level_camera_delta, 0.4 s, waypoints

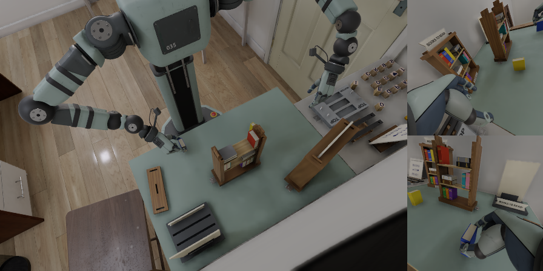R -164 832 394, 59 75 30, 45 0 -89, 23, tips 13 14 105, 12 63 105, 5 37 56, -8 34 50. L 342 748 526, -30 95 4, 13 0 99, 37, tips 13 -5 105, 13 -74 106, 5 -36 62, -8 -34 55. Base. Camera 891, -8 89 46, 100 9 0

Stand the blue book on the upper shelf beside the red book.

R561434493501501498485t501513498i502487498m500501497r500500499 L500500500500500500499t500500500m500500500r500500500 B500500500
